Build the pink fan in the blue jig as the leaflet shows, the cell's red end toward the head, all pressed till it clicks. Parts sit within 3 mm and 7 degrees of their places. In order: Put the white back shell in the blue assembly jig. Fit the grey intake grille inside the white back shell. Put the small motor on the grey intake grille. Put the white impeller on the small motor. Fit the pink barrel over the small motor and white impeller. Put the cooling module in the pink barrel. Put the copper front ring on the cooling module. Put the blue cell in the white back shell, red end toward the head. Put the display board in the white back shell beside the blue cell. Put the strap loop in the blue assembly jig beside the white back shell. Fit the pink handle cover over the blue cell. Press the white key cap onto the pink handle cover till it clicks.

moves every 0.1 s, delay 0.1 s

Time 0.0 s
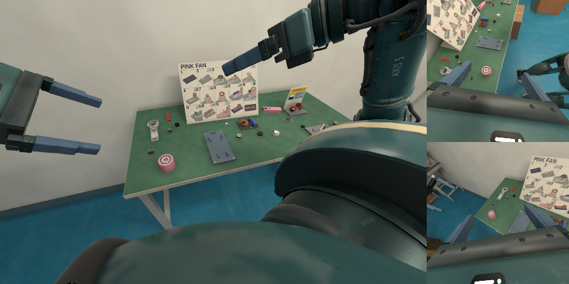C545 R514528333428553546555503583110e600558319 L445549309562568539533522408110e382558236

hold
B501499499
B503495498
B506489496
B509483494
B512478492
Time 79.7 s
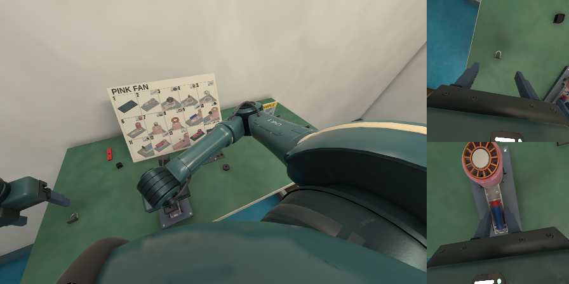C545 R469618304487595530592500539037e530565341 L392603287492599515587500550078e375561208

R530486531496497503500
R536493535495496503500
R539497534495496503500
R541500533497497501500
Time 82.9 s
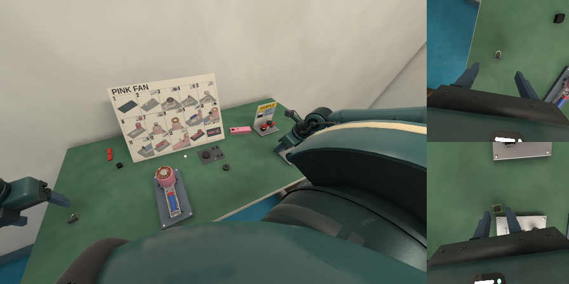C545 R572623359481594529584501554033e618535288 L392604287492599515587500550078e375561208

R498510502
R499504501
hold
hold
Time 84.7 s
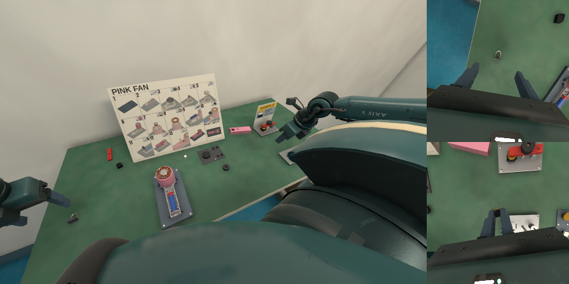C545 R567606359481594529585500553013e619534284 L392604287492599515587500550078e375561208

R450485487500502500500
R446494487500502500500
R445498486500502501500
R446500485500502501500
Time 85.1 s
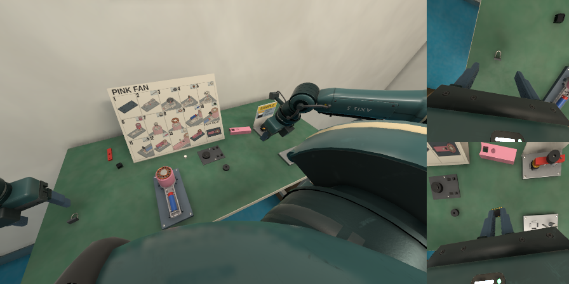C545 R545602353483594530586500551013e616536296 L392604287492599515587500550078e375561208

R446500484500502501500
R445500483500502500500
R446500482499502500500
R447500480499502501500
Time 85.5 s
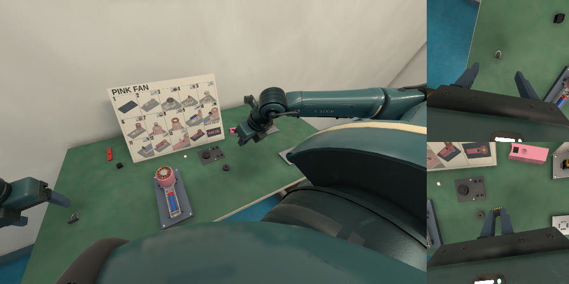C545 R523602346484594530588500548013e605543316 L392604287492599515587500550078e375561208

R449500478500503501500
R449500476e447516543
R450500474500502500500e440514539
R451500472500502500500e437512534
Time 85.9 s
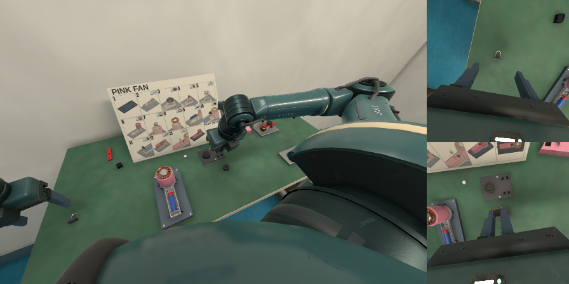C545 R501601337485594531589500545013e583549334 L392604287492599515587500550078e375561208

R453501470499502500500
R454500469499502500500
R455500466500502501500
R456501465500502501500
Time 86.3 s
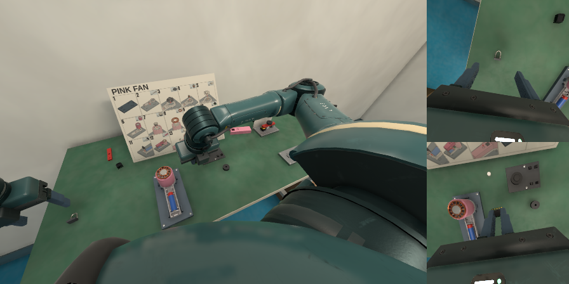C545 R482602324486594531591500542013e555555343 L392604287492599515587500550078e375561208

R458505464500502500500e432509500
R462510466500502500500e440510495
R473520475e459513492
R484528485
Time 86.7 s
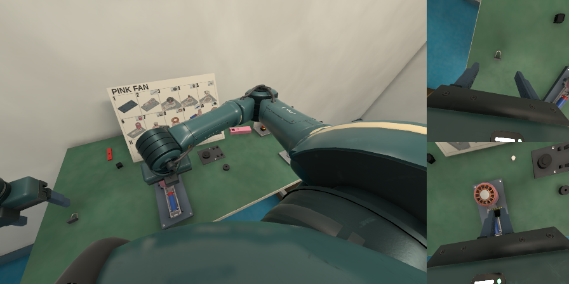C545 R467606311487594532592499540013e531559342 L392604287492599515587500550078e375561208

R493528493
R498521498
R500512500
hold
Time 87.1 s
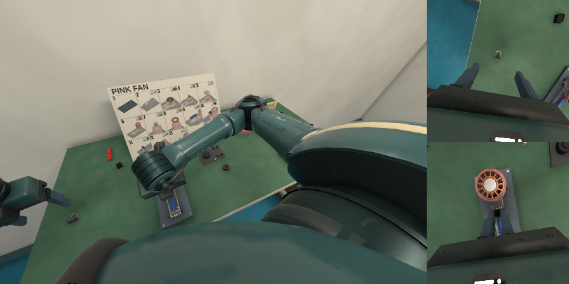C545 R465615309486594531592500540013e529564341 L392603287492599515587500550078e375561208

hold
hold
R500500500500501500500
hold
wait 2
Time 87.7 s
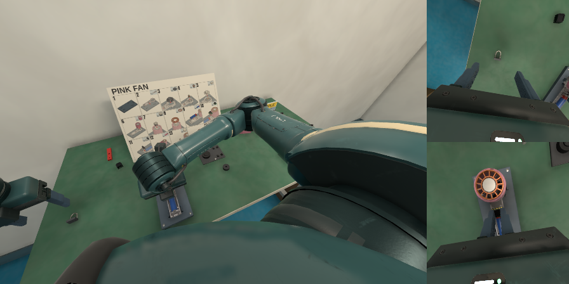C545 R465615309487594532592500539013e529564341 L392603287492599515587500550078e375561208

R499500501
R498500503
R497500505
R497501505
R498502504
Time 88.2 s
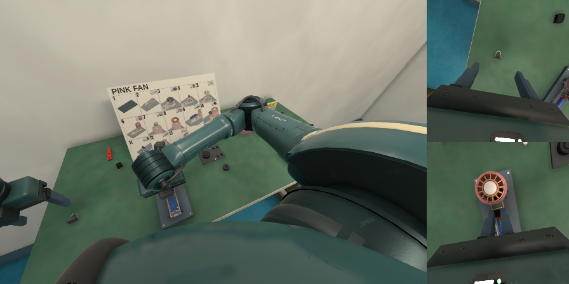C545 R464615311487594532592500539013e529564341 L392603287492599515587500550078e375561208

R499503503
R500504502
R500505501
R500506500
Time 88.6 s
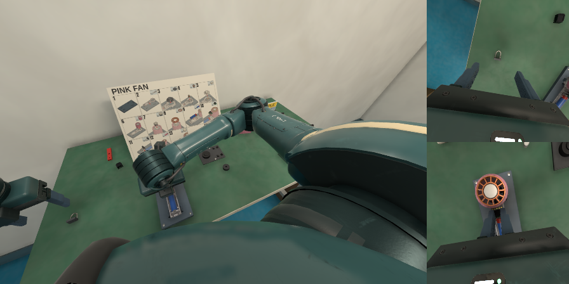C545 R463617312487594531592500539013e529564341 L392603287492599515587500550078e375561208

R500506499
R500506499
R500500500
hold
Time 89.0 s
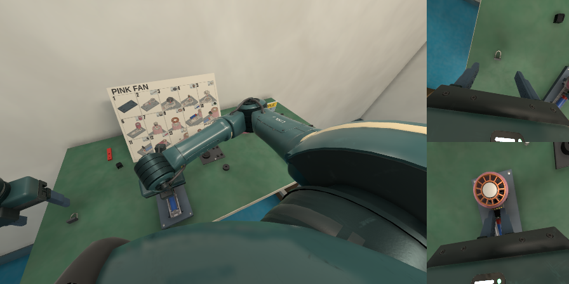C545 R463618312487594532592500539013e529565340 L392603287492599515587500550078e375561208

hold
hold
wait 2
R500500500500500500530 L500502500500500500462
L499512502
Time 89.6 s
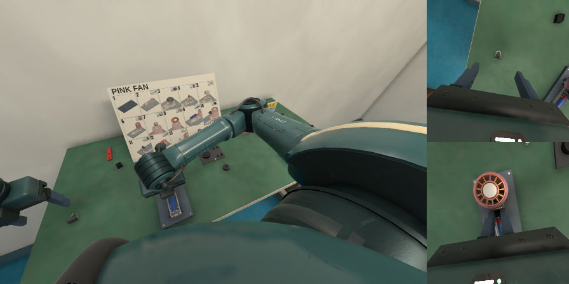C545 R463618312487594532592500539015e530565340 L392604287492599515587500550074e375561208

R500499500 L498523504
L497528505
R500496500 L497527504
R504484497499501500500 L498521503
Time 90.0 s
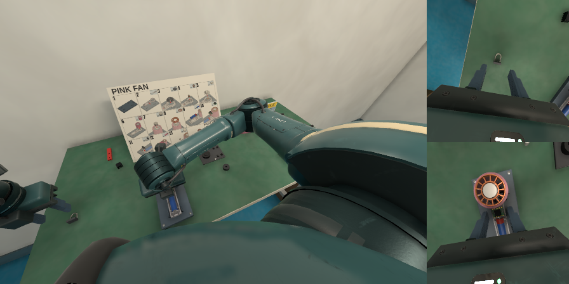C545 R463617312487594531592500539043e530565340 L391614289492599514587500550040e376565208

R509473497498504501500 L499514502
R519471509495511504500 L499508501
R527477525491518507500
R532487537490523510500
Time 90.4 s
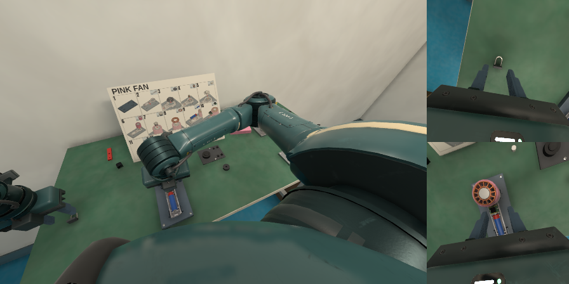C545 R471606316485595527597508525043e540561343 L391618289492599515587500550040e376566208

R533495542491524511500
R534499545493526510500
R534499546496527507500e553490489
R534499546498528503500e542488490
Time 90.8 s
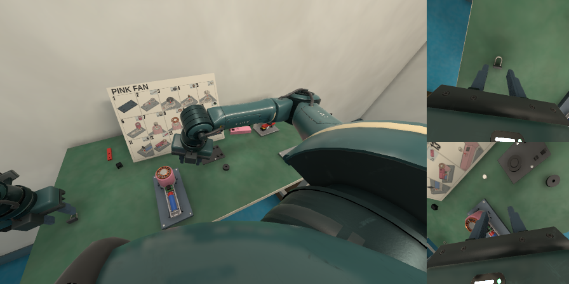C545 R485605333481595523596523486043e567559340 L391618289492599515587500550040e376566208

R534498545499528502500e534488490 L500500500
R532499543499526503500
R529498539499524504500
R525499532500519504500
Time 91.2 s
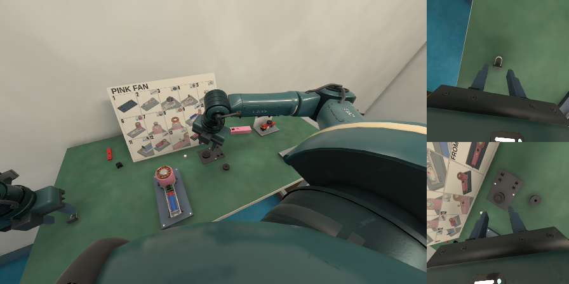C545 R497604349486595527585526455043e578555336 L391618289492599515587500550040e376566208

R518499524500514504500
R510499513500508503500
R503500505
hold
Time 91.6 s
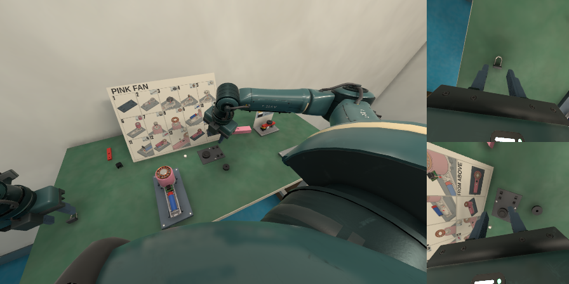C545 R503604358486595529574529440043e585553332 L391618289492599515587500550040e376566208

hold
hold
hold
L499510502501500501500
L498519503
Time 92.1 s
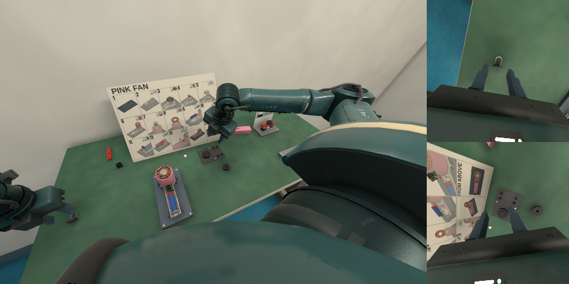C545 R503604358486595529575529440043e585553333 L391618289492599515587500550040e376566208

L498522503
L498518503
L499510502
L500504500
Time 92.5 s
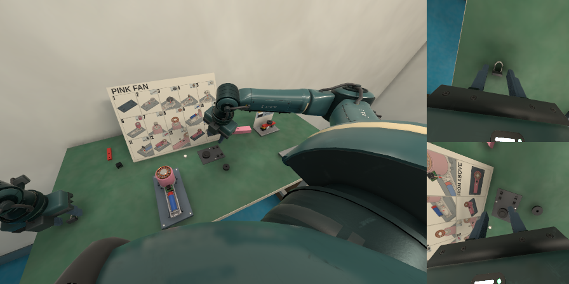C545 R503604358486595529575529440043e585553333 L390626291491598516587500550040e377569209

hold
hold
L500500500500500500460
hold
hold
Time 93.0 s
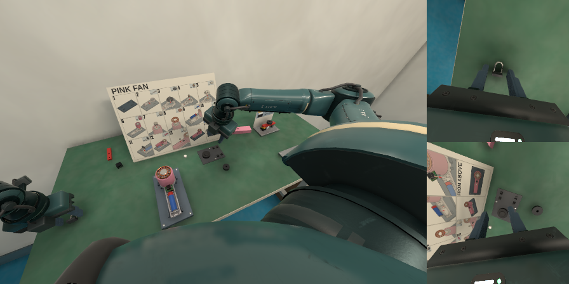C545 R503604358486595529575529440043e585553333 L390626291491598516587500550033e378570209

hold
hold
hold
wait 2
L501483500
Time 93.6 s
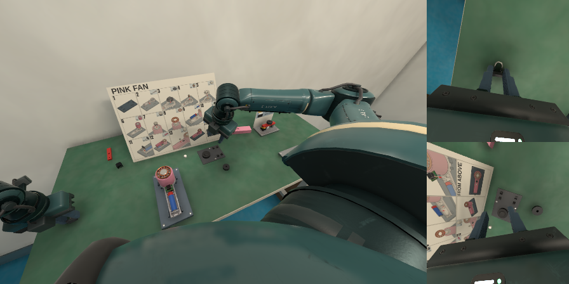C545 R503604358486595529575529440043e585553333 L390626291491598516587500550022e378570209

L503467500500503500500
L511461501500512500500
L519467501500521500500
L525480501499528500500
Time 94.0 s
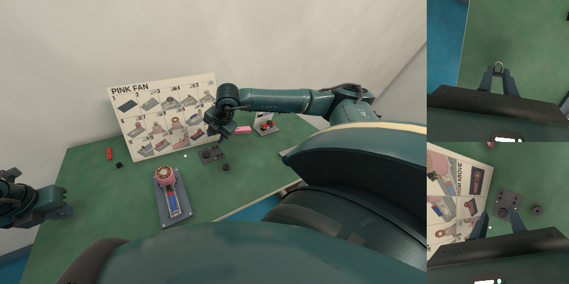C545 R503604358486595529575529440043e585553333 L393614291493598517592500540022e376565210

L528493501499531500500
L530500501500532500500
L531501501500533499500
L530500501500532500500
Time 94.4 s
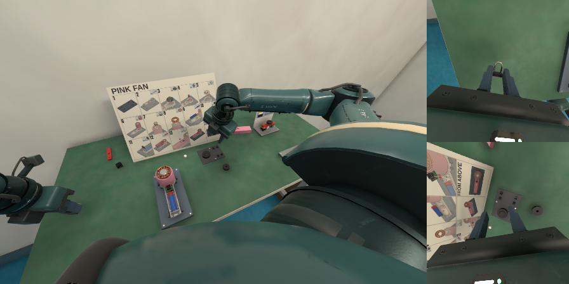C545 R503604358486595529575529440043e585553333 L405611291500598518600500495022e376565213

L529500501500532500500
L529500501500532500500e502498513
L530500500500533499500
L529500500500532500500
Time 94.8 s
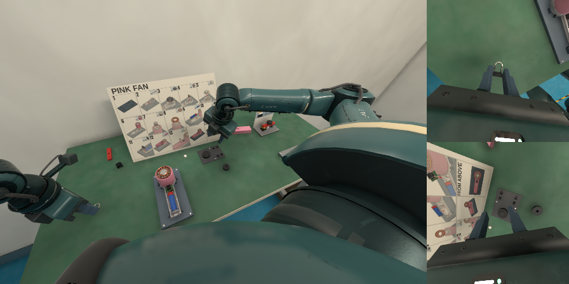C545 R503604358486595529575529440043e585553333 L418611291509598515587500450022e377565218

L529501500500532500500
L529500500500532500500
L529500500500532500500
L529500500500532500500
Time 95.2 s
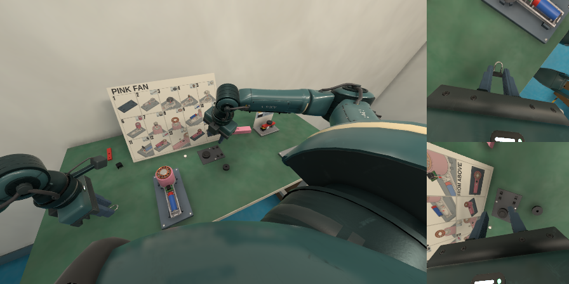C545 R503604358486595529575529440043e585553333 L430611291515598510554500416022e380565225

L529500500500533500500
L528500499500533500500
L528500499500532500500
L528500499500532500500
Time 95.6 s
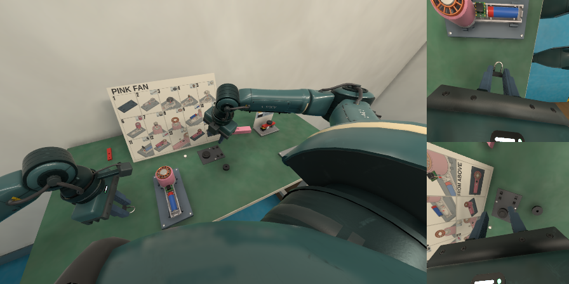C545 R503604358486595529575529440043e585553333 L442611291518598502509500400022e384566235

L528500500500532500500
L528500500500533500500
L528500499500533500500
L527500500500532500500
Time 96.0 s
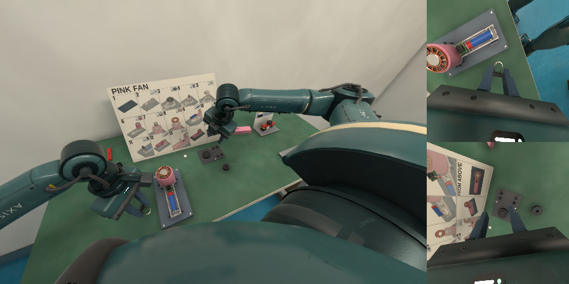C545 R503604358486595529575529440043e585553333 L454611290516598493462500408022e390566246

L527500500500532500500
L527500500500532500500
L527500500501531500500
L523503500501528500500
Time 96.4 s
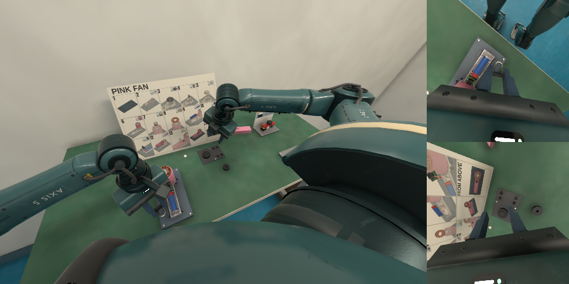C545 R503604358486595529575529440043e585553333 L465611290511598487424500435022e399564256

L519506500500523500500
L512511500500514500500
L506514500500507500500
L502511500
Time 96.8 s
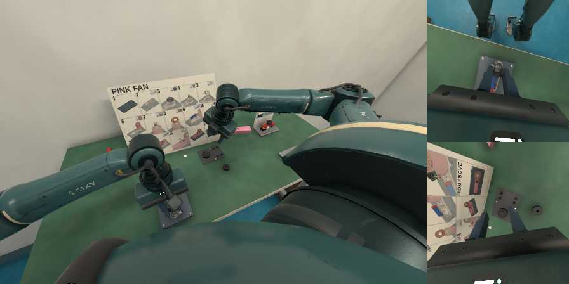C545 R503604358486595529575529440043e585553333 L472614290507599484409500459022e404565260

hold
hold
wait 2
L499501499
L499502499
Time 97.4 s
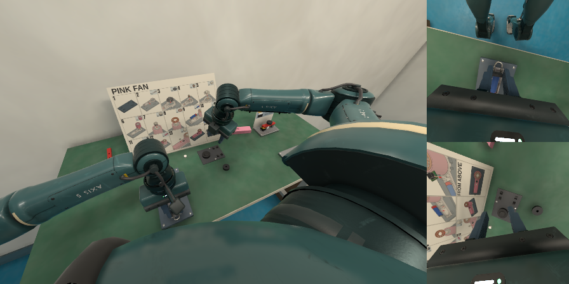C545 R503604358486595529575529440043e585553333 L472616290507598484408500460022e404566260

L499503499
L500505500
L500506500
L500506500
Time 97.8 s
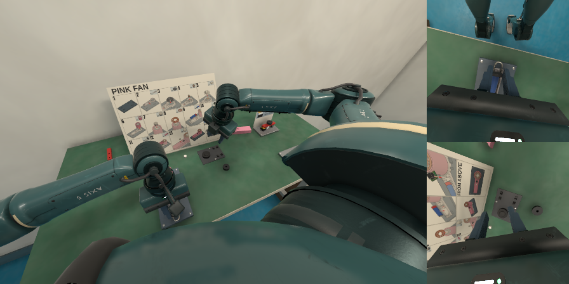C545 R503604358486595529575529440043e585553333 L472618290507598484408500460022e404567260

L500505500
L500504500
L500503501
L499502502
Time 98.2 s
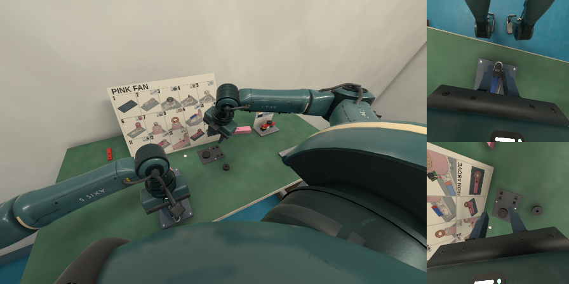C545 R503604358486595529575529440043e585553333 L472620290507598484408500460022e404568260

L499502502
L499504501
L500505500
R500500500 L500506500
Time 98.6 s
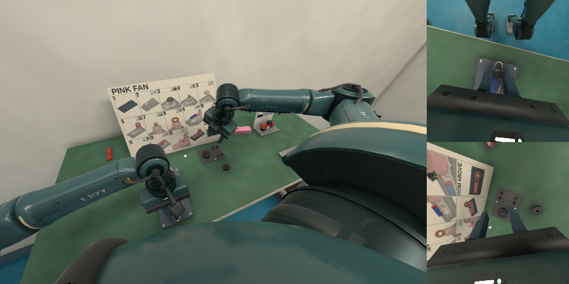C545 R503604358486595529575529440043e585553333 L472621290507598484408500460022e404568260

L500507500
L500506500
L500508500
L500500500
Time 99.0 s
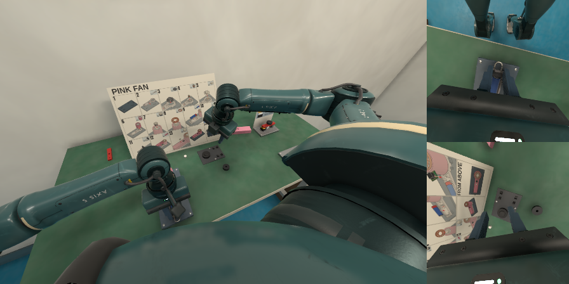C545 R503604358486595529575529440043e585553333 L472622291507599484408500460022e404569260

hold
hold
hold
hold
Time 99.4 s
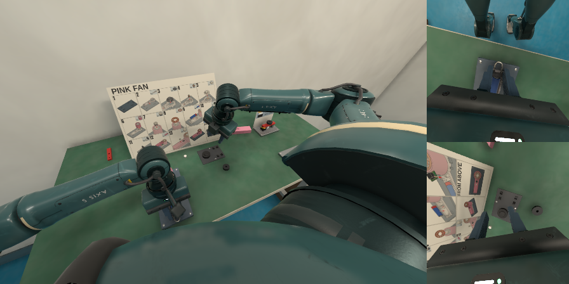C545 R503604358486595529575529440043e585553333 L472622290507598484408500460022e404568259

hold
R514503509499507498500 L500499500500500500538
R529506519497515497500
R539508528497520498500 L500499500
R541509533498522499500 L498497500
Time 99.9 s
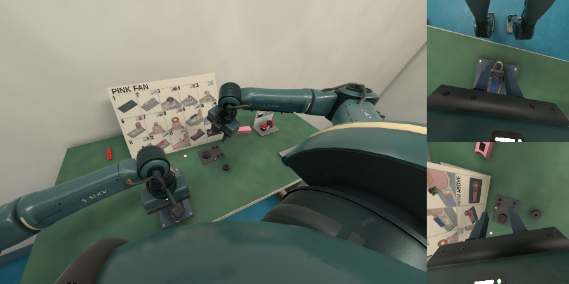C545 R511606363493596528566526430043e589552330 L472622290507598484408500460039e404568259

R539509538498523499500 L492487499502500501500
R535509542496524498500 L485477498504499501500
R528509543492525495500 L474477496510497502500
R521510542487524492500 L464483495515496503500
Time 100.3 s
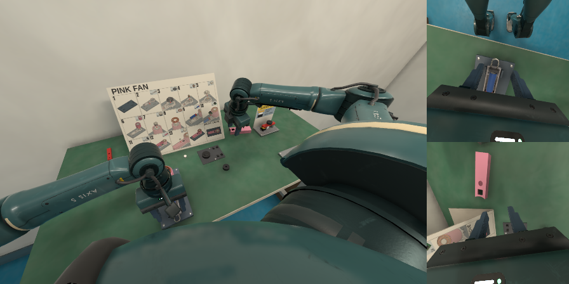C545 R527609379504597523539520410043e588553331 L467615290506599489409501459060e398564256

R515511535487520492500 L460490495518495503500
R512514528489516494500 L460494495518496504500
R508516518494510497500 L458495494518496505500
R505516509498505499500e489501505 L453494493516495505500
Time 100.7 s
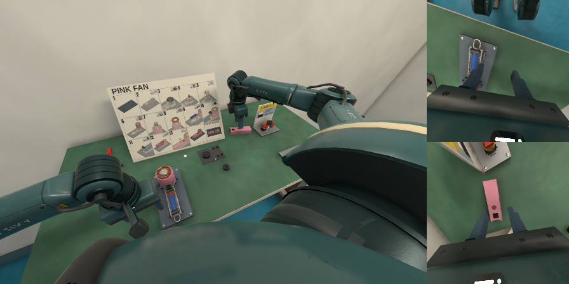C545 R533615393516599503513501401043e575557337 L451611288501599515411508455060e384560239

R502510502e498500501 L449494490511495505500
L446495488506495505500
L445495487502495505500
L444495486500494505500
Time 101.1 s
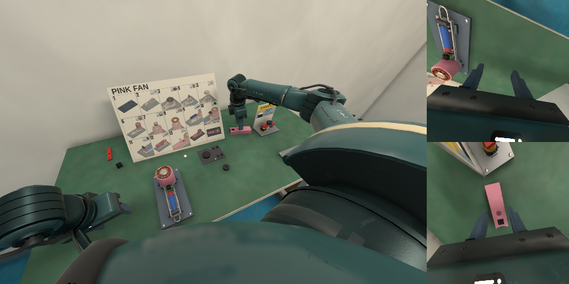C545 R534618394517599502511500401043e574557338 L429609284493595529414509449060e375556217

L444494485497494504500
L445495485496494503500
L445495486496493503500
L447495486496493503500
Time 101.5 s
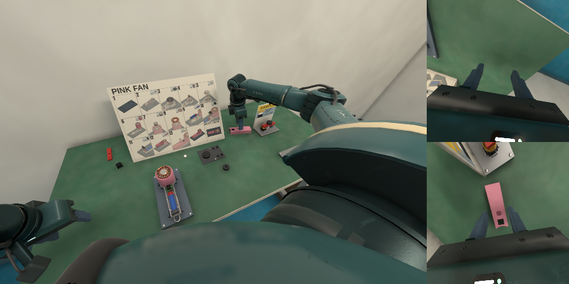C545 R534618394517599502511500401043e574557338 L409607279487596525418504443060e373552203

L449494487498494503500
L453495488500495504500
L461496490502496504500
L471497493502497503500
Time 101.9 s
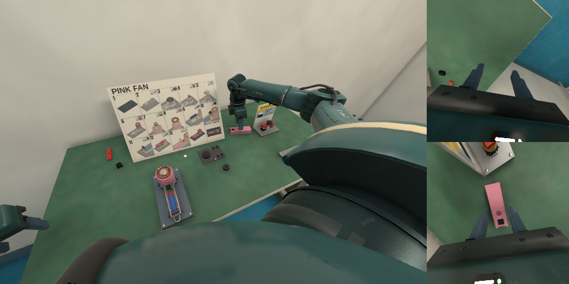C545 R534618394517599502511500401043e574557338 L385604273479595521424498435060e374548188

L484498497502498502500
L494499499
L500500500
hold
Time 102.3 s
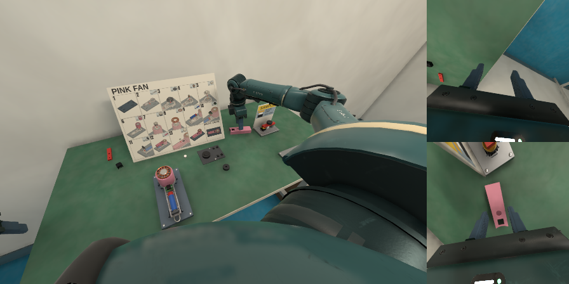C545 R534618394517599502511500401043e574557338 L379604272477594523425498434060e374548186

hold
hold
R502510500500500499500
R503519501
R504522501
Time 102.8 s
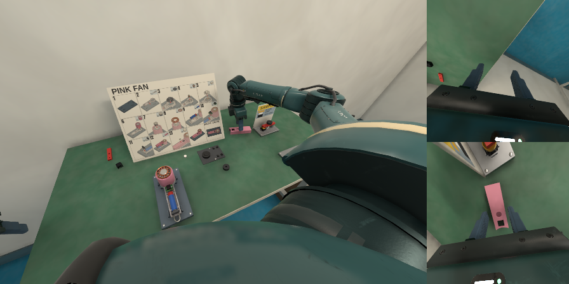C545 R535622395518598502511500401043e574558338 L379604272477594523425498434060e374548186

R503518500
R502510500
hold
R500500500
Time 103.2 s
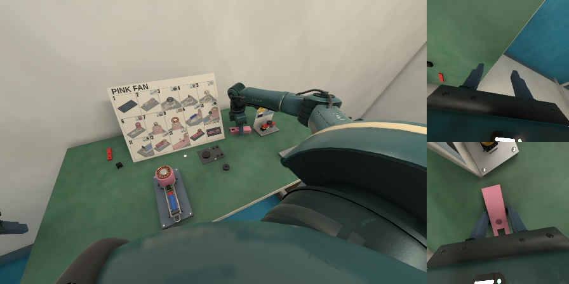C545 R536627395518598502511500401043e573560337 L379604272477594523425498434060e374548186

hold
R500500500500500500460
R500500500500500500460
R500500500500500500461
hold
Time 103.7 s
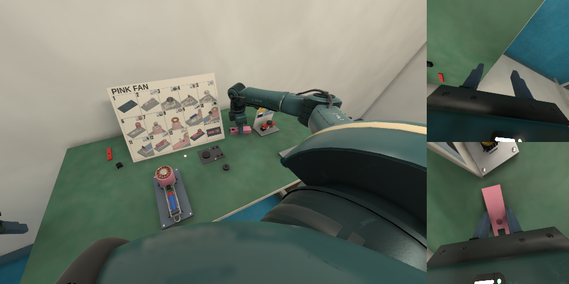C545 R536627395518598502511500401033e573560337 L379604272477594523425498434060e374548186

hold
hold
R501484499500497500500
R502470497501492500500
R504471494502483500500
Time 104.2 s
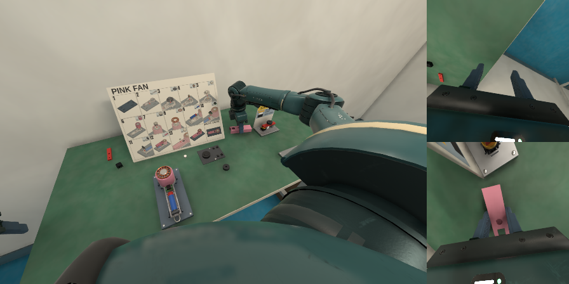C545 R536621394518598504516501401033e576557337 L379604272477594523425498434060e374548186

R506482490503474499500
R506489489504469499500
R506492488504469500500
R504493487503469501500
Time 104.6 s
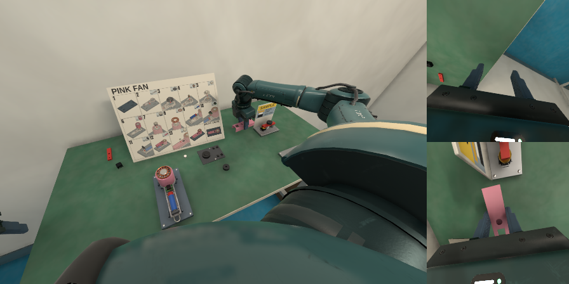C545 R538615390515598515550505413033e584554333 L379604272477594523425498434060e374548186

R501493484503469501500
R492493477502469501500
R483493470502469500500
R474493464501469499500
